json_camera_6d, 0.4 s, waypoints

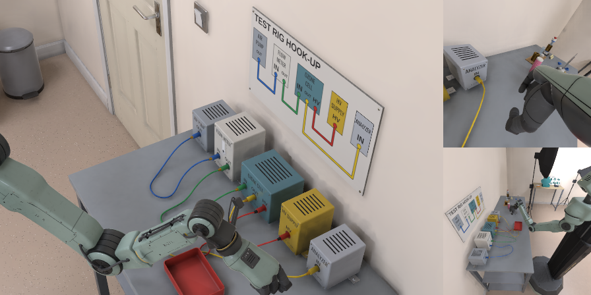R 110 334 1498, 16 59 79, 79 40 -47, 27, tips 22 24 129, 22 89 130, 8 52 89, -13 48 80. Base. Camera 1366, 1 -74 -67
{"arm": {"position": [0.110, 0.334, 1.498], "rotation": [0.595, -0.698, 0.400, 0.787, 0.403, -0.467], "gripper": 0.027, "thumb": [0.022, 0.024, 0.129], "index": [0.022, 0.089, 0.130], "middle": [0.008, 0.052, 0.089], "ring": [-0.013, 0.048, 0.080]}, "base": [0.000, 0.000, 0.000]}

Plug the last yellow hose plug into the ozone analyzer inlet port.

{"arm": {"position": [0.108, 0.334, 1.495], "rotation": [0.588, -0.703, 0.400, 0.795, 0.409, -0.449], "gripper": 0.028, "thumb": [0.022, 0.024, 0.129], "index": [0.022, 0.089, 0.130], "middle": [0.008, 0.052, 0.089], "ring": [-0.014, 0.048, 0.080]}, "base": [0.000, 0.000, 0.000]}
